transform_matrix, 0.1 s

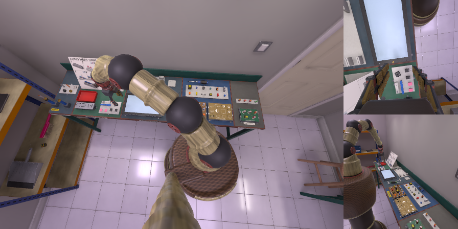R 588 447 169, 0 0 -100, -90 43 0, 70. Base. Camera 34 184 1053, 34 -10 -93, -27 -96 1
matrix: -0.432 -0.902 -0.002 0.588 -0.902 0.432 -0.001 0.447 0.002 0.001 -1.000 0.169; gripper: 0.070
base: 0.000 0.000 0.000

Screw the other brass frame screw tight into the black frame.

done
